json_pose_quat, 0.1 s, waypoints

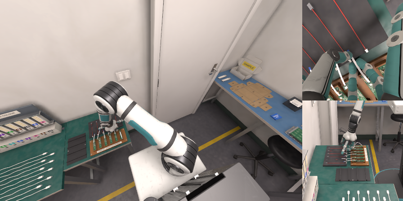R 528 304 825, 24 0 -97, -97 0 -24, 13, tips 0 -14 146, 109 -35 133, 9 12 146, -9 12 146, -113 -37 129. Base. Camera 13 159 1731, 58 -26 -77, -40 -92 0
{"arm": {"position": [0.528, 0.304, 0.825], "rotation": [0.088, -0.704, 0.700, -0.086], "gripper": 0.013, "thumb": [0.000, -0.014, 0.146], "index": [0.109, -0.035, 0.133], "middle": [0.009, 0.012, 0.146], "ring": [-0.009, 0.012, 0.146], "little": [-0.113, -0.037, 0.129]}, "base": [0.000, 0.000, 0.000]}

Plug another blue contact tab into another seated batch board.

{"arm": {"position": [0.527, 0.304, 0.836], "rotation": [0.083, -0.702, 0.702, -0.083], "gripper": 0.008, "thumb": [0.000, -0.011, 0.145], "index": [0.110, -0.036, 0.131], "middle": [0.007, 0.010, 0.145], "ring": [-0.007, 0.009, 0.145], "little": [-0.110, -0.036, 0.131]}, "base": [0.000, 0.001, 0.000]}
